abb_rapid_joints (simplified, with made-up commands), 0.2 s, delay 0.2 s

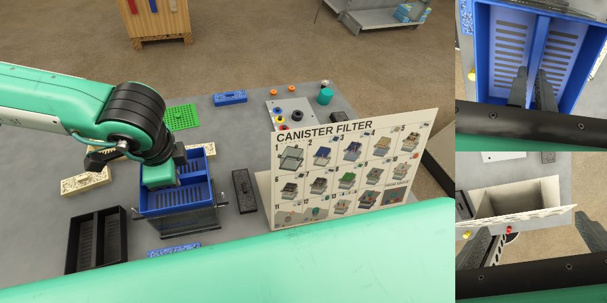R joints -3 124 16 103 126 -93 20, 457 -470 465, 0 0 -100, 0 -100 0, 110. L joints 103 29 -100 136 -90 77 16, 356 59 213, 6 -6 -100, 100 -1 6, 11. Torso joints 654. Base. Camera 124 -15 633, 55 -11 -83, -19 -98 0
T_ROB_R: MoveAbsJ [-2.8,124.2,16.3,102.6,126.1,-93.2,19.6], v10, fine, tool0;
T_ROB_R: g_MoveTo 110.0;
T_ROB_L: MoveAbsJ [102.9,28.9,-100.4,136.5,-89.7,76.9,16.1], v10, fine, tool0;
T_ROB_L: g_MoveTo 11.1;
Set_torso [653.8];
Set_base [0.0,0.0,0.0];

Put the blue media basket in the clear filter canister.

T_ROB_R: MoveAbsJ [-2.6,124.1,16.2,102.8,126.1,-93.3,19.7], v10, fine, tool0;
T_ROB_L: MoveAbsJ [102.1,26.8,-101.0,133.1,-85.7,78.7,13.9], v80, fine, tool0;
T_ROB_L: g_MoveTo 0.2;
Set_base [0.2,-0.2,0.0];
